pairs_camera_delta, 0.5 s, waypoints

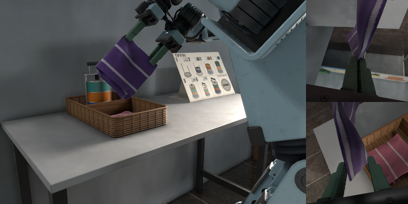R -5 -141 841, -65 75 -8, -36 -22 91, 36. L -76 -210 794, -66 74 -9, 37 21 -91, 3. Base. Camera 304, 0 -98 -22

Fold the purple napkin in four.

R: position x=+1 y=-1 z=-1 grip=-26 | L: position x=+0 y=+0 z=+0 grip=-3 | base forward=+0 left=+0 turn_left=+0.0
